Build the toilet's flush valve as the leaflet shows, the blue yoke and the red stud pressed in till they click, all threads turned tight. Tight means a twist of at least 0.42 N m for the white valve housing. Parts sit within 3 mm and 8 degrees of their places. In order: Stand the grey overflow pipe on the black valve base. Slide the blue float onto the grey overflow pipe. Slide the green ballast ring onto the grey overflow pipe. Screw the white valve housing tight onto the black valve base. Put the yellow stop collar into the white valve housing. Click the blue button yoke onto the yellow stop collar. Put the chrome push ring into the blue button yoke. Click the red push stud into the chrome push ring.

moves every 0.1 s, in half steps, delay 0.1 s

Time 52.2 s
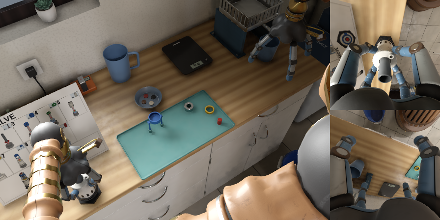C554 R598709459500600500401500489195t500390679i609500679m500609679r391500679e698630432 L416733346500600500597500474059t500540678i541499678m499461678r462500678e452628254

L501528498500562500500
L501530496500564500500
L501532496501564498500
L501532496499564497500
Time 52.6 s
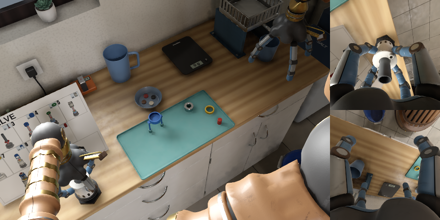C554 R598709459500600500401500489195t500390679i609500679m500609679r391500679e698631433 L416733346500600500574500433059t500540678i541499678m499461678r462500677e450625255

L501532496500564500500
L503534497500564500500
L504534495500566500500
L502534494501566498500
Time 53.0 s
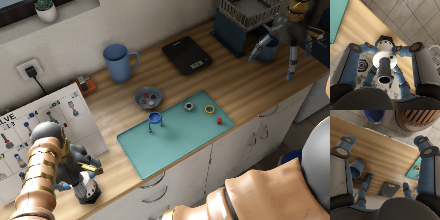C554 R598709459500600500401500489195t500390679i609500679m500609679r391500679e698631433 L416734346500600500533500406059t500540678i541499677m499461677r462500677e447621257

L502534494501558498500
L502532494500548500500
L502532494500542500500
L502534494500536500500
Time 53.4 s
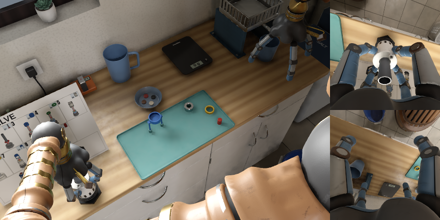C554 R598709459500600500401500489195t500390679i609500679m500609679r391500679e698631433 L416734346500600500496500400059t500540678i540498677m497461677r461501677e446618257

L502534494501530498500
L500532494501528498500
L500534494501520498500
L502534494499512497500
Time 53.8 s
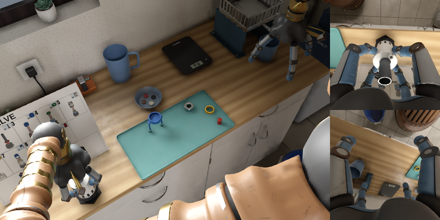C554 R598709459500600500401500489195t500390679i609500679m500609679r391500679e698631433 L416734346500600500479500402059t500540678i540497677m496461677r461502677e445617258

L502534494499510497500
L501534496501510498500
L502534494501510498500
L504534495501510498500
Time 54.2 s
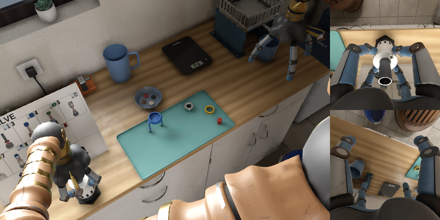C554 R598709459500600500401500489195t500390679i609500679m500609679r391500679e698631433 L416734346499600500474500403059t500540678i539496677m495461677r460502677e445617258

L504534495499510497500
L503534497499510497500
L503534497501510498500
L504534495501510498500
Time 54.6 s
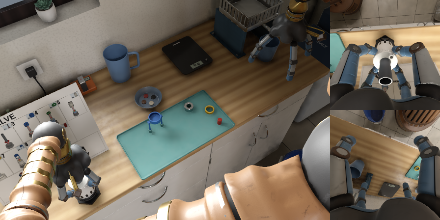C554 R598709459500600500401500489195t500390679i609500679m500609679r391500679e698631433 L416734346499600500470499405059t500540678i539496676m495462677r460503677e445616258

L504534495499512496500
L504536495499512496500i461504480
hold
L504536495501508498500
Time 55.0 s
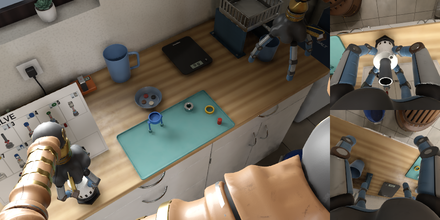C554 R598709459500600500401500489195t500390679i609500679m500609679r391500679e698631433 L416734346499600499466499406059t500540678i538496676m494462677r460503677e445616258

L504536495501510496500
L504536495499510496500
L506536496499510496500
L506536496499510496500
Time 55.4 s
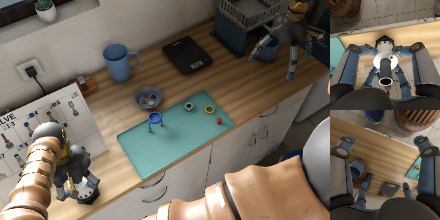C554 R598709459500600500401500489195t500390679i609500679m500609679r391500679e698631433 L415734346499600499463499407059t500540678i538496676m493462677r460503677e444616258

L506536496499514496500
L506536496499516496500
L506536496499512496500
hold
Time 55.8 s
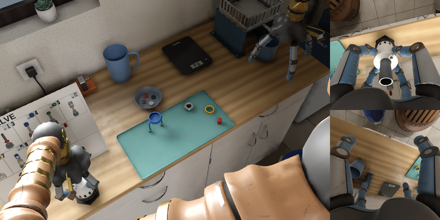C554 R598709459500600500401500489195t500390679i609500679m500609679r391500679e698631433 L415734346499600499457499410059t500540678i538495676m493462677r459504677e444615258

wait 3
L506526496t500483493i478503491m504524490r525498490
L506516496t500498500i497500500m500503500r503500500
L506506496t500501500i501500500m500499500r500500501
L506498496t500501500i501500500r500499500
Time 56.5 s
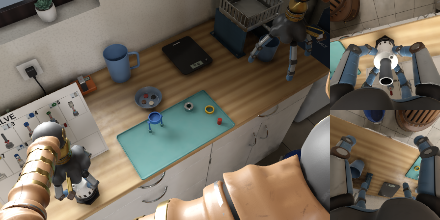C554 R598709459500600500401500489195t500390679i609500679m500609679r391500679e698631433 L416734346499600499456499410061t500542678i538495677m492461677r457504678e444615258

L506498496501504498500t500501500i502500500m501499500r500499500
L503498497t500502499i502500499m501498500r499499499
Lt500506500i507502501m504492501r495498500
L503496497t500506500i508503501m505491501r494497500
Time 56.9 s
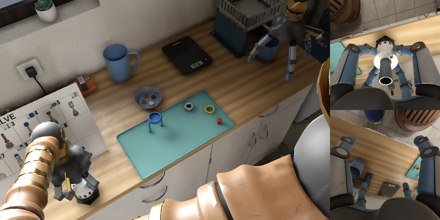C554 R598709459500600500401500489195t500390679i609500679m500609679r391500679e699630432 L416733346500600500455500411067t500544678i541495677m492458677r455504678e444615257

L503484499t500504501i507504502m506493501r495497500
L500468500r498498500
L503450499e489468496
L504434499m501500500
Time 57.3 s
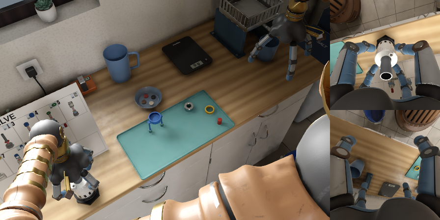C554 R598709459500600500401500489195t500390679i609500679m500609679r391500679e699630432 L416728346500600500455500411080t500550679i549499679m499450679r450501678e443610255

L511418506
L522414514
L538428524e487466512
L553450536499502497500i501501500e487474523
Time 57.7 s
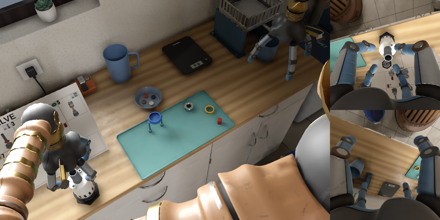C554 R598709459500600500401500489195t500390679i609500679m500609679r391500679e699630432 L419711348500600500455500411080t500550679i549499679m499450679r450500678e441601253

L570478549e490496539
L580500556500504500500e494516551
L586514563500504500500e498526559
L586522561e500530566
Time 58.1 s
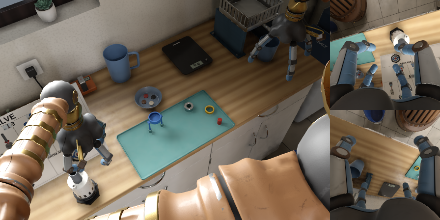C554 R598709459500600500401500489195t500390679i609500679m500609679r391500679e699630432 L435707360500600500453500412080t500550679i550500679m499450679r450500678e439603263

L587528559501502498500e503534569
L587528559501504498500e506536570
L586528561e510536574
L585528560502502501500e513536575
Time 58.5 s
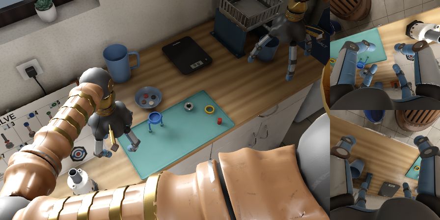C554 R598709459500600500401500489195t500390679i609500679m500609679r391500679e699630432 L454713374501600499451500413080t500550679i550500679m499450679r450500678e440610279

L585528558502504501500e517536576
L585528560e521534578
L586528561501502498500e526536580
L585526558e529534579
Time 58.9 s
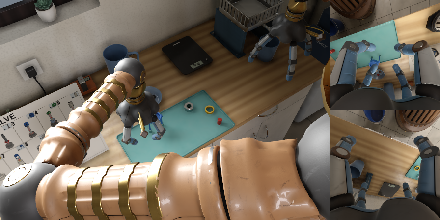C554 R598709459500600500401500489195t500390679i609500679m500609679r391500679e699630432 L473720388501600499449500414080t500550679i550500679m499450679r450500678e445618296

L586526557502504501500e533532578
L585528558e537532579
L585528560503502499500e542530579
L585526558503502499500e546528578
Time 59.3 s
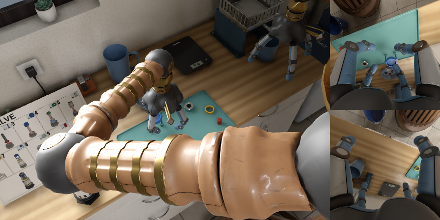C554 R598709459500600500401500489195t500390679i609500679m500609679r391500679e699630432 L492726402501600499448499415080t500550679i550500679m499450679r450500678e453625314

L583526558502504501500e551526578
L585528558e557526578
L585526560503502499500e561522577
L585526558503504499500e565520574
